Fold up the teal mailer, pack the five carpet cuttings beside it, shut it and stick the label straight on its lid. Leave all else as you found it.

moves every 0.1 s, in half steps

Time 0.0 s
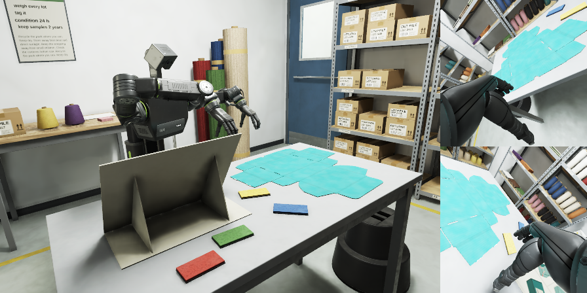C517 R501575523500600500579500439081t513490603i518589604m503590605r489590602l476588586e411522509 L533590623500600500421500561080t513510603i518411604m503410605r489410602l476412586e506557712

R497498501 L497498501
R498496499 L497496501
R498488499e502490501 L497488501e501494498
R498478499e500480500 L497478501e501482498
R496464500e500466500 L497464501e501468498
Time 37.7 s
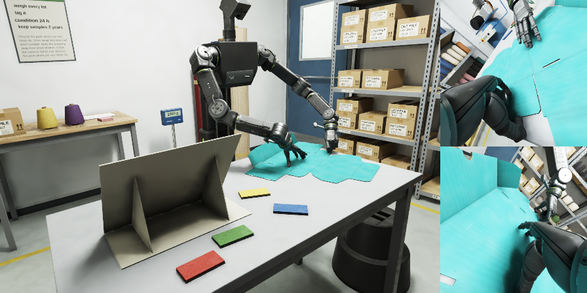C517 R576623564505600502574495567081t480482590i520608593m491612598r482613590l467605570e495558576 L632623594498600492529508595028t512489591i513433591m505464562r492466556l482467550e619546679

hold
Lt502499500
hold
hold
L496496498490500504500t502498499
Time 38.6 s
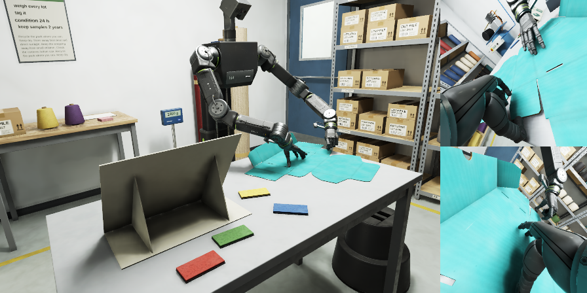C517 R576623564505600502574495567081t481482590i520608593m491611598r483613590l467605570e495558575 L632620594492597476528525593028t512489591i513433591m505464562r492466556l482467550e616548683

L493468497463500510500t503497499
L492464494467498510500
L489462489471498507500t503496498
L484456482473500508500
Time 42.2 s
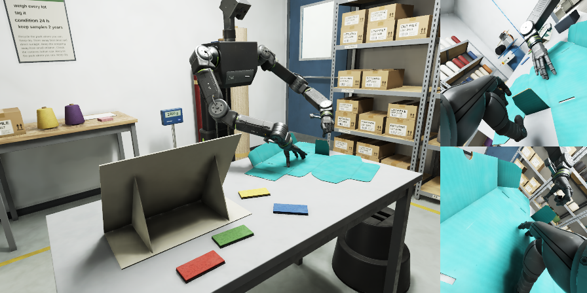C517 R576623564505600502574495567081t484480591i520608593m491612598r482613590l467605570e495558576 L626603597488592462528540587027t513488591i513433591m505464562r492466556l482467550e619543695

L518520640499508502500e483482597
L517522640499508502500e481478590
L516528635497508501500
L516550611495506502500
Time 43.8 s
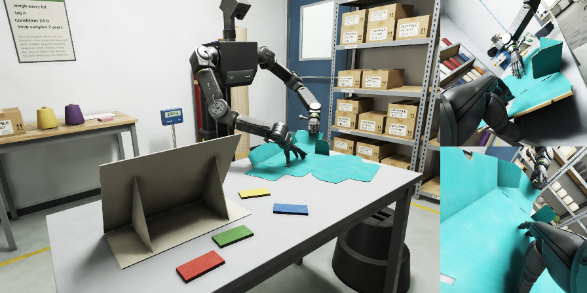C517 R576623564505600502574495567081t484480591i520608593m491612598r483613590l467605570e496558575 L615608620487594467534535587027t512488591i513433591m505464562r492466556l482467550e615539714

L446416458t502499500
L450420448
L450426439e541456465
L446436433e537470453
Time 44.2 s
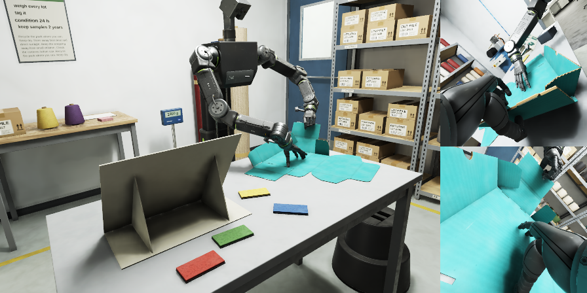C517 R576623564505600502574495567081t484480591i520608593m491612598r483613590l467605570e496558575 L607596612488594468534534588027t513488591i513433591m505464562r492466556l482467550e622530712

L442446427e530486445
L439460424500500500500
L436472421502500501500t501499499
L436486421505500498500r500500499
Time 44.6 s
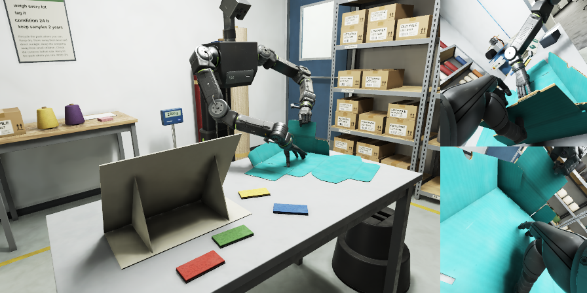C517 R576623564505600502574495567081t484480591i520608593m491612598r483613590l467605570e495558575 L597590600488594469535533588030t512491592i513433591m505464562r492466556l482467551e625530702

L441498425508498497500t502497498l501500499
L459500443508496497500t503495497
L477500466
Lt504492496l499501498
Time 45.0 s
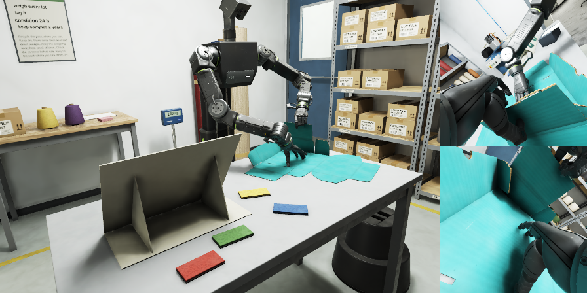C517 R576623564505600502574495567081t484480591i520608593m491612598r483613590l467605570e495558575 L591590592490596473536528589031t512492592i513433591m505464562r492465556l483466550e623538694

Lt503492495
Lt504492495r500501499l500501500
Lt504492495
Lt504492494r500502499
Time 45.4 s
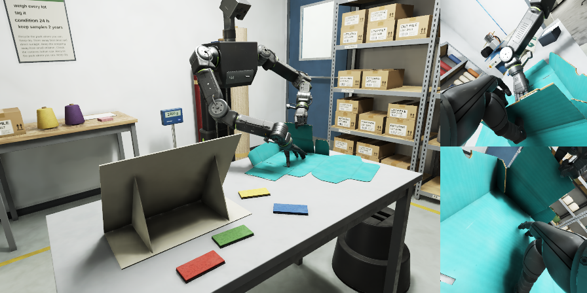C517 R576623564505600502574495567081t484480591i520608593m491612598r483613590l467605570e495558575 L591590592491596473536528589029t512490592i513433591m505464562r492464557l482468550e623538693

Lt504492494
hold
R497520503 Lt504493494
Lt505493493
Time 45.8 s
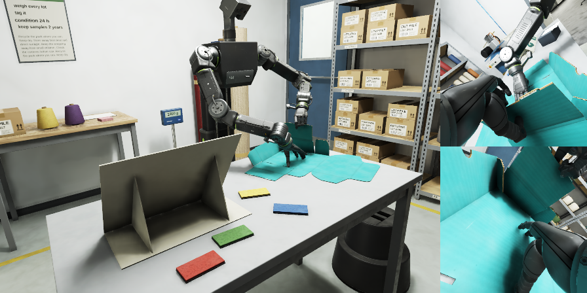C517 R576623564505600502574495567081t484480591i520608593m491612598r483613590l467605570e495558575 L591590592491596473536528589028t512489592i513433591m505464562r491464558l482468550e623538693

L503498503501502503500t502497497i500504500
L512494523507512499500t501499498i500505500
L524492541515522496500t501500499
L533490555520528493500i501505500
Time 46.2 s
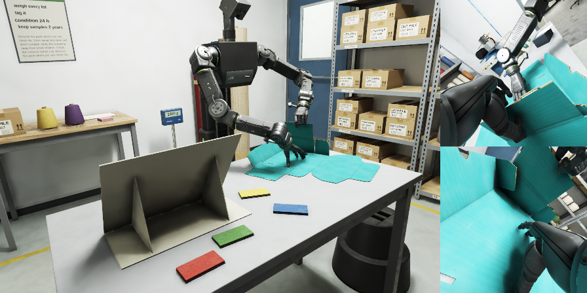C517 R576623564505600502574495567081t484480591i520608593m491612598r483613590l467605570e496558575 L593590596491597478543523587026t513489591i514437591m505464562r492466557l482468550e625535693

L533492555520528493500i501505500
L524494541515520496500
Li500504501
Li500504501
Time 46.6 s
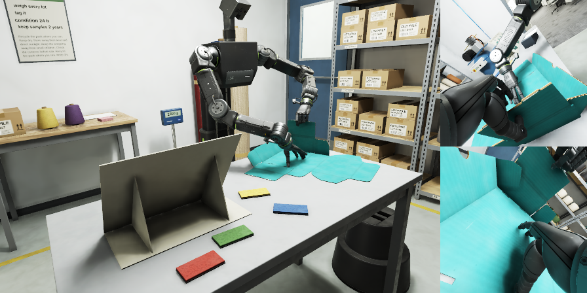C517 R576623564505600502574495567081t484480591i520608593m491612598r483613590l467605570e496558575 L596589602492599487553516583023t513489591i514443592m505464562r492467556l482468550e628529695

L501500503502502501500i500505500
Li501505500
Li501505500
Li501505500
